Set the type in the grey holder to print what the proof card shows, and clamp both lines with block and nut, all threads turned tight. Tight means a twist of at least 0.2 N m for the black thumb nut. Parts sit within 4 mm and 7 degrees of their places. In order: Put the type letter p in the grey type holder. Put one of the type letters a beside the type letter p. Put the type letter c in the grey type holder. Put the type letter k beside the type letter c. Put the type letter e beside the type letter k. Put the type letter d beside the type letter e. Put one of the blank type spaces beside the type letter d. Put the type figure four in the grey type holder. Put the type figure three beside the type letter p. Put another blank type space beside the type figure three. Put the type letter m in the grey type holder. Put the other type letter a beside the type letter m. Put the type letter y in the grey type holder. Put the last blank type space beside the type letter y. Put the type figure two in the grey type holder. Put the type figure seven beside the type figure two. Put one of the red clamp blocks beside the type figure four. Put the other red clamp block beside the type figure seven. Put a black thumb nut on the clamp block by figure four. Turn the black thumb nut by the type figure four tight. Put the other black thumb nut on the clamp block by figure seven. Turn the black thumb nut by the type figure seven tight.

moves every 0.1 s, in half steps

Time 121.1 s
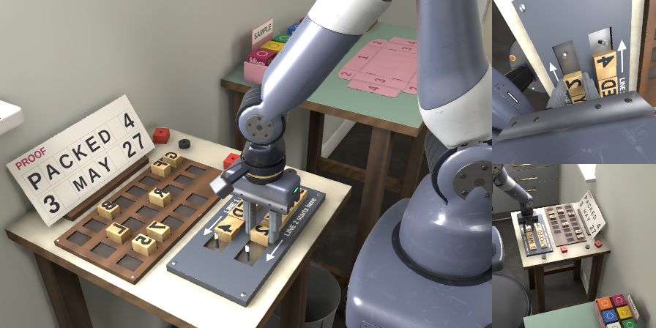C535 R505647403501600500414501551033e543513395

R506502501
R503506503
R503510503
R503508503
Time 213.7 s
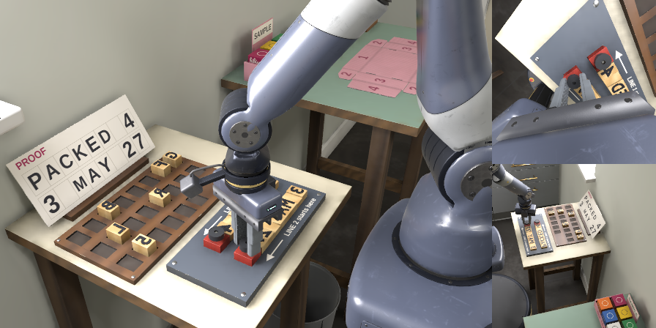C535 R499643392501600500445500584024e544513390

R500504500500602500500
R500504500500602500500
R500504500500604500500
R500504498500604500500
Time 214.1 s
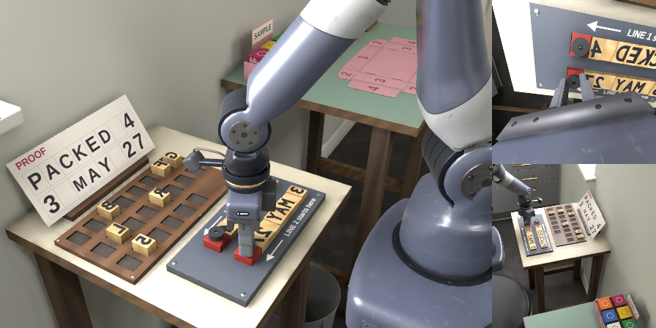C535 R499643392501600500519500598024e543513390

R500504498500604500500
R500504498500604502500
R500504498500602502500
R500504498500602500500
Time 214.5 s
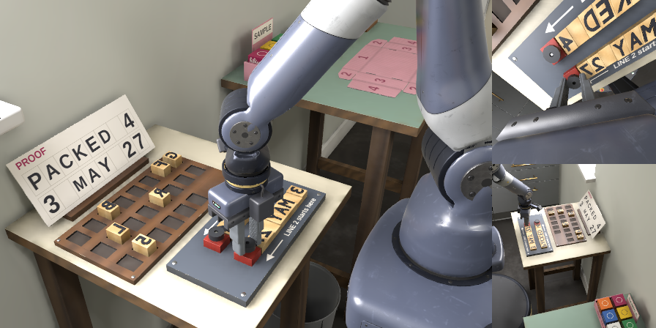C535 R499643392501600500582499557024e543513390

R500504498500604500500
R500504498500604502500
R500504498500602502500
R500504498500602502500
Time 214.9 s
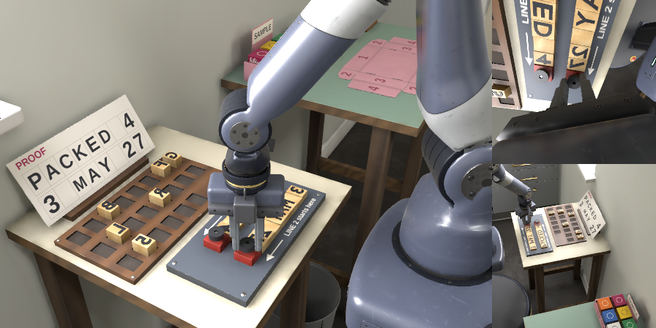C535 R499644392501600500599499484024e543513390

R498504498500602502500
R498504498500602502500
R498504498500602502500
R498504498500602502500
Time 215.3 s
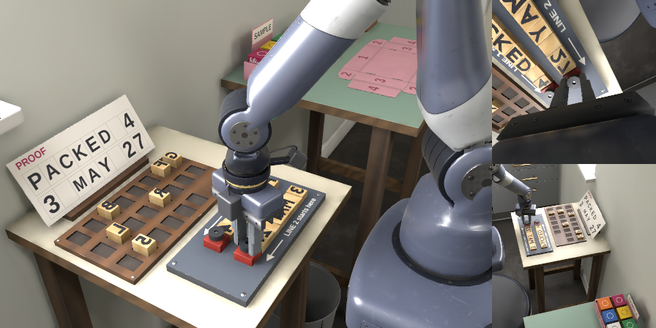C535 R499644392501600500567499426024e543513390

R498504498500596502500
R498504498500560502500
R498504500500522502500
hold
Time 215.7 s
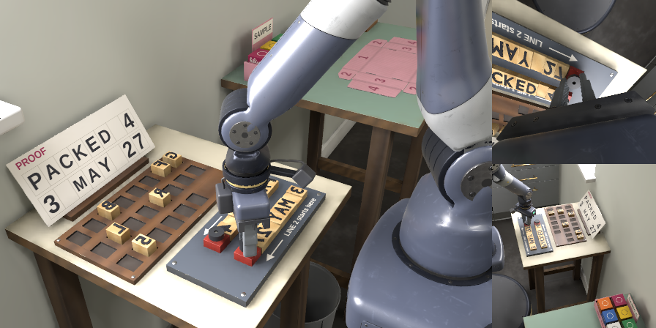C535 R499644392501600500518500402024e543513391

hold
R498504500500494502510
R498504498500482502500
R500502498500446500500
